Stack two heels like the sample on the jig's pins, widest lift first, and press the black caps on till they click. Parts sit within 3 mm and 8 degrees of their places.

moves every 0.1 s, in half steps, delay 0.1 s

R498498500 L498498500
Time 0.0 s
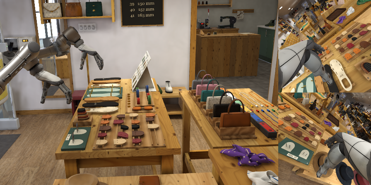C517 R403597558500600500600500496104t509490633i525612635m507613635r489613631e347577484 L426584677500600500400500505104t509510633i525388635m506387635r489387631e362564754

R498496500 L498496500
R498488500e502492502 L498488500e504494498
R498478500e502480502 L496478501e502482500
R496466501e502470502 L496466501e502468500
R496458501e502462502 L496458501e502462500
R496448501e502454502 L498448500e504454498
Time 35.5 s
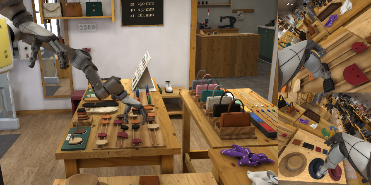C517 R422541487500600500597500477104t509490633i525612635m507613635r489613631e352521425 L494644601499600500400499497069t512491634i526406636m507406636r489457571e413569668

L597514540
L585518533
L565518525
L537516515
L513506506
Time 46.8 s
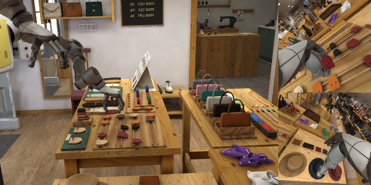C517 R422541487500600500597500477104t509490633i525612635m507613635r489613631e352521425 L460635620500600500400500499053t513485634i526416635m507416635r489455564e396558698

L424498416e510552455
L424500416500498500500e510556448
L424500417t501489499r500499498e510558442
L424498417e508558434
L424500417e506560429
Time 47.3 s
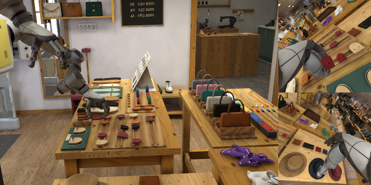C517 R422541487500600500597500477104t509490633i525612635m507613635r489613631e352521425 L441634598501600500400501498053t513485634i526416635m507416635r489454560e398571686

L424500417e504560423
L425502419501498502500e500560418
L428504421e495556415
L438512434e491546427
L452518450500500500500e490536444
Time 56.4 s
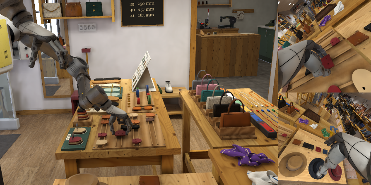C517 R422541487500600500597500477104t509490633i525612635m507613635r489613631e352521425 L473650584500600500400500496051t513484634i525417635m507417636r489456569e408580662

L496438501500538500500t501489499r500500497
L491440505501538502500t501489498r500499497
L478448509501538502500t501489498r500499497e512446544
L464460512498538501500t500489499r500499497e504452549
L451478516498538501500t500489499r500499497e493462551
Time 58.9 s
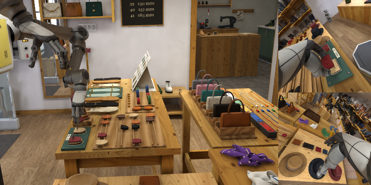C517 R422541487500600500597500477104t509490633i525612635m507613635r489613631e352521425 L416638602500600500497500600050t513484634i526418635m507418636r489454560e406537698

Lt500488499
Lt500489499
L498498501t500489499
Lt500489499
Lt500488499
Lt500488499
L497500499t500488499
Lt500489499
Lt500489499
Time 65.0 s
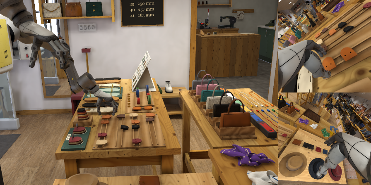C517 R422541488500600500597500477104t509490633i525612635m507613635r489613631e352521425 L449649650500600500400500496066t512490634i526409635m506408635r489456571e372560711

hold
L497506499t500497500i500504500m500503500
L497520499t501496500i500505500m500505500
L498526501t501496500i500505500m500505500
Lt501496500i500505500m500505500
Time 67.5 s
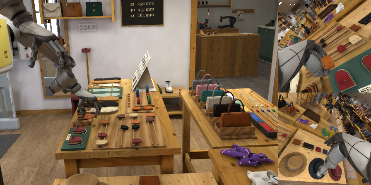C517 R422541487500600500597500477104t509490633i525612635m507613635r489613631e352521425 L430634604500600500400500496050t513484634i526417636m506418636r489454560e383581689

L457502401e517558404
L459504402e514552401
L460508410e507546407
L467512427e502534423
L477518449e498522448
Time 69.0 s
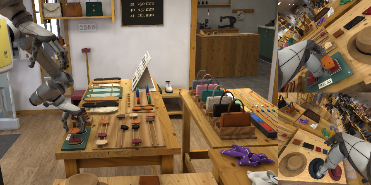C517 R422541487500600500597500477104t509490633i525612635m507613635r489613631e352521425 L418639571500600500400500495050t513484634i526417636m506418636r489454560e385599658

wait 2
L496500501
L496502501
L496508501
L499516503
L499532503
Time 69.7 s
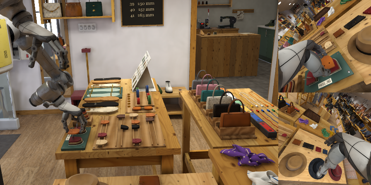C517 R422541487500600500597500477104t509490633i525612635m507613635r489613631e352521425 L417640571500600500400500494050t513484634i526417636m506418636r489454560e385600658

L499542503
L499534503e499502503
L498518501
L498506501
hold
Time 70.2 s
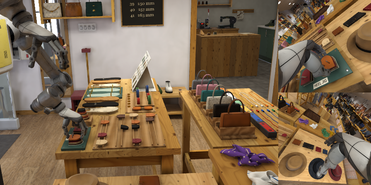C517 R422541487500600500597500477104t509490633i525612635m507613635r489613631e352521425 L417648571500600500400500494050t513484634i526417636m506418636r489454560e383601658

hold
L499500503t500494500i499503500m500503500
Lt500501500i500501500m500501500
L499502503i500499500m500499500
hold
Lt500501500i500499500m500499500
L498496501i500499500m500498500
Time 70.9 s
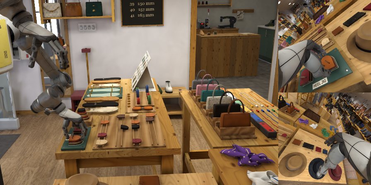C517 R422541487500600500597500477104t509490633i525612635m507613635r489613631e352521425 L417649571500600500400500494053t513486634i526416636m506417636r489454560e383601658

L499478503t499504500i500494500m500494500r500500501
L501456504i500493500m500493500r500502505
L509430510t500502500i500495500r500503507e525484505
L521418520r500502507e533476512
L550444543r500500505e533466536
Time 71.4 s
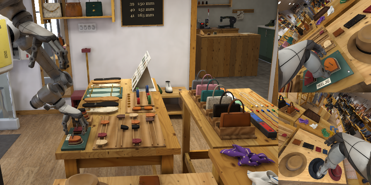C517 R422541487500600500597500477104t509490633i525612635m507613635r489613631e352521425 L418641572500600500400500494064t512490634i526409636m506410636r489456565e385600659

L573486562t500499500r500500504e524460560
L588508574e521454569
L588510576499502498500e516452566
L588510574e514452561
L588510574e513454553
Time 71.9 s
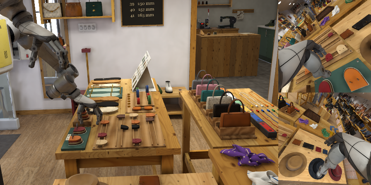C517 R422541487500600500597500477104t509490633i525612635m507613635r489613631e352521425 L436636587500600500400500495064t512489634i526409636m506409636r489457571e391589672

L587510572e512456544
L585510573e512458538
L587510572e513460532
L588510574e513464525
L587510572e514466518
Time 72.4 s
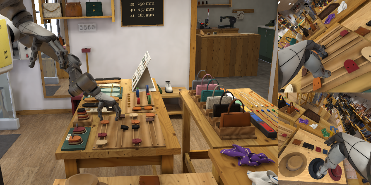C517 R422541487500600500597500477104t509490633i525612635m507613635r489613631e352521425 L459639606500600500400500495064t512489634i526409636m506409636r489457571e394578684

L585510573
L585510573
L585510573
L587510572
L586512571e529480486
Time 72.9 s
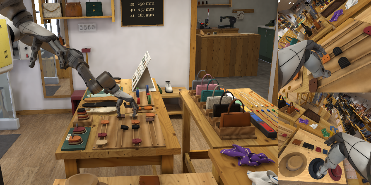C517 R422541487500600500597500477104t509490633i525612635m507613635r489613631e352521425 L482642625500600500400500495064t512489634i526409636m506409636r489457571e398570688

L586512571
L586510571
L584512569
L581516566
L564518555
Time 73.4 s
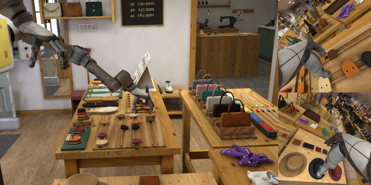C517 R422541487500600500597500477104t509490633i525612635m507613635r489613631e352521425 L505645644500600499400500495064t512489634i526409636m506409636r489457571e406565683

L544518538
L521512518
L506504504
L497500499502500499500
hold
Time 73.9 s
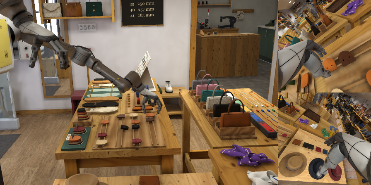C517 R422541487500600500597500477104t509490633i525612635m507613635r489613631e352521425 L516649653500600499400500495064t512489634i526409636m506409636r489457571e411565676

L495498497
L491498499500502500500
L487498498
hold
hold
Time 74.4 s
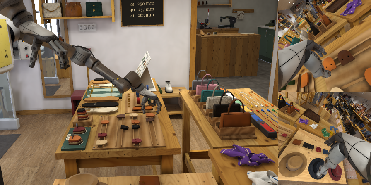C517 R422541487500600500597500477104t509490633i525612635m507613635r489613631e352521425 L515649652500600500400500496064t512489634i526409636m506409636r489457571e411565677

hold
hold
hold
L496514499t500499500i500501500m500502500
L496526499t501496500i500504500m500505500
L496522499m500505500
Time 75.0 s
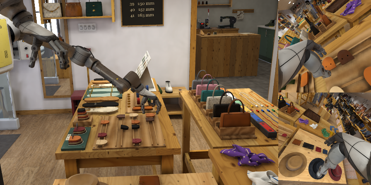C517 R422541487500600500597500477104t509490633i525612635m507613635r489613631e352521425 L515650652500600500400500496063t512489634i526409636m506410636r489457571e410566676

Lt501496500i500505500m501506500
Lt501496500i500505500m501506500
Lt501496500i500505500m500506500
Lt500501500i500506500m500500499
L498494501t500498500i500501500m500502499
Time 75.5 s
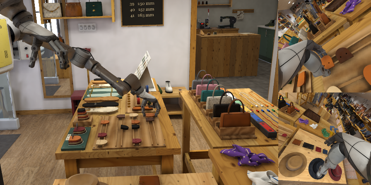C517 R422541487500600500597500477104t509490633i525612635m507613635r489613631e352521425 L515653652500600500400500496052t513485634i526416636m507417636r489457571e410568675

L498478501t501493499i500502499m500504498r500499499
L497456499t501487499i499503499m500506499r500500497e504474520
L493424498t501488499i499504499e504456537
L484406495t501489499i499505500m500506499r500500497e499446549
L455422479t501489499m500507499r500500497e483462552
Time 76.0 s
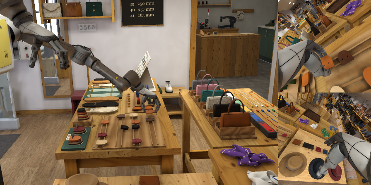C517 R422541487500600500597500477104t509490633i525612635m507613635r489613631e352521425 L515645652500600500400500496051t513484634i526417635m507417635r489457569e410563680

L422456462t501489499r500500497
L405482453t501489499r500499497
L400494451t501489499r500499497
L399500449t501489499r500499497
L399500449t501489499r500499497
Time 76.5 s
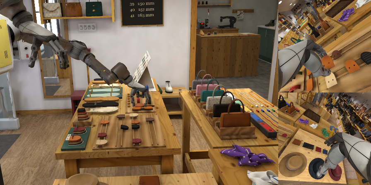C517 R422541487500600500597500477104t509490633i525612635m507613635r489613631e352521425 L497634643501600500400501496050t513484634i526418636m507418636r489456564e401559693

L397500450t501489499e471514516
L397500450t501489499r500499499e473514513
L397500450t500489499r500498499e473518509
L397502450t500489499e474524504
L399502449t500489499e477528499
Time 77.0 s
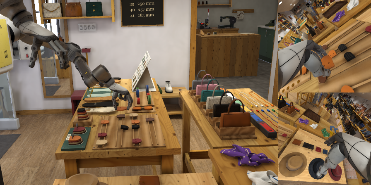C517 R422541487500600500597500477104t509490633i525612635m507613635r489613631e352521425 L471634630501600500400501496050t513484634i526418636m507418636r489454561e392562698

L397502450t500489498e477532495
L399500449t500489498e478536490
L399500449t500489499e479540486
L399500449t500489499e477544482
L398500452t500489499e478546478
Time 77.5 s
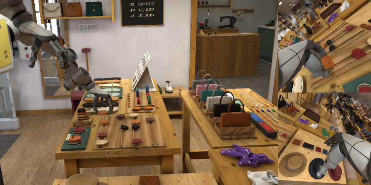C517 R422541487500600500597500477104t509490633i525612635m507613635r489613631e352521425 L446634617501600500400501496050t513484634i526418636m507418636r489453560e385571697

L398502452t500489499e476550472
L402506452t500489499e474552466
L417512458t500489499e475548468
L435520469t500489499
L463520483t500489499
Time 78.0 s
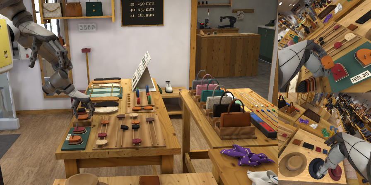C517 R422541487500600500597500477104t509490633i525612635m507613635r489613631e352521425 L421635604501600500400501496050t513484634i526418636m507418636r489453560e378583691

L484518495t500489499
L494510500t500489499
Lt500489499
Lt500489499
Lt500489499
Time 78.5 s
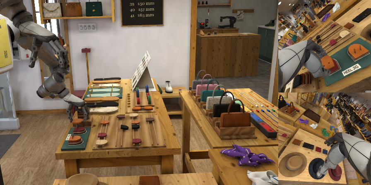C517 R422541487500600500597500477104t509490633i525612635m507613635r489613631e352521425 L416639602500600500400500496050t513484634i526418636m507418636r489453560e375587688

Lt500489499
L501504502t500489499
L503508503t500489499
L503514501t500489499
L500518500t500489499
L498532501t500489499
L499542503t500489499e496506495
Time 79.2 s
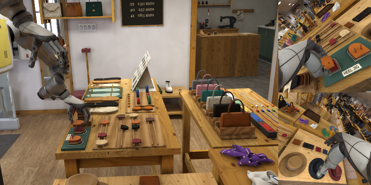C517 R422541487500600500597500477104t509490633i525612635m507613635r489613631e352521425 L417642602500600500400500496050t513484634i526418636m507418636r489453560e374588688

L496534501t500489499i500504499
L498518501t500489499
L498506501t500489499
Lt500489499m499506498
Lt500489499
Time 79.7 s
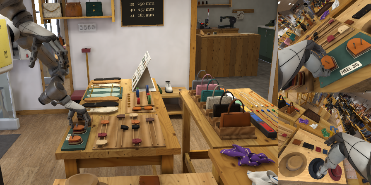C517 R422541487500600500597500477104t509490633i525612635m507613635r489613631e352521425 L417649602500600500400500496050t513485634i526418635m507418636r489453560e373589688

Lt500488499
Lt500491499i500503500m500505499
Lt500497500i500501500m500502500
L498500501t500501500i500499500m501500500
L498502501m500499500
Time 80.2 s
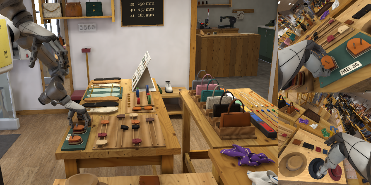C517 R422541487500600500597500477104t509490633i525612635m507613635r489613631e352521425 L417649602500600500400500496051t513485634i526418636m506418636r489453560e373589688

Lt500501500i500499500
Li500499500m500499500
L498496501t500503500i500497500m500497500
L498480501t499505500i500493500m500492500r500501503
L500458500t500503500r500503507
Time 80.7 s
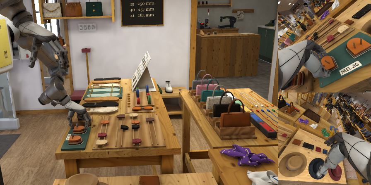C517 R422541487500600500597500477104t509490633i525612635m507613635r489613631e352521425 L417649602500600500400500496056t512487634i526415636m507415636r489453560e373589688

L506434494t500500499m500496500r500503507e526490496
L517426482t500499500i499499500r500502506e541492482
L539454458t500499500r500501504e551506456
L557494435e555518431
L565518424r500500502e553522419
